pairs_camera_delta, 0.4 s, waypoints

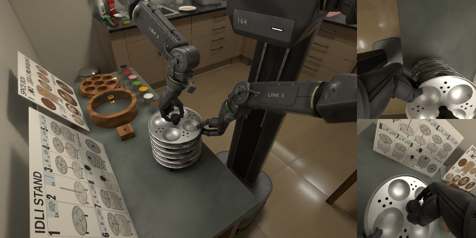R -11 -6 671, 35 68 65, -93 33 16, 18, tips 12 19 104, 12 61 105, 6 37 53, -8 35 48, -18 34 43. L 73 31 677, -87 9 48, -39 -72 -57, 0, tips 13 -32 103, 20 -42 103, 5 -43 104, -8 -32 49, -18 -35 43. Base. Camera 632, -2 -75 -67

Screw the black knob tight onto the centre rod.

R: position x=+0 y=+0 z=+0 grip=+8 thumb thumb_x=+0 thumb_y=-7 thumb_z=+0 index index_x=+0 index_y=+7 index_z=+0 middle middle_x=+0 middle_y=+0 middle_z=+1 ring ring_x=+0 ring_y=-1 ring_z=+1 little little_x=+0 little_y=+0 little_z=+1 | L: position x=+0 y=+0 z=+0 rotation rx=+0.0 ry=-0.1 rz=+0.1 thumb thumb_x=+2 thumb_y=-26 thumb_z=-14 index index_x=-3 index_y=+9 index_z=-5 middle middle_x=-1 middle_y=+11 middle_z=-7 ring ring_x=+0 ring_y=-1 ring_z=+0 little little_x=+0 little_y=+1 little_z=+0 | base forward=+0 left=+0 turn_left=+0.0
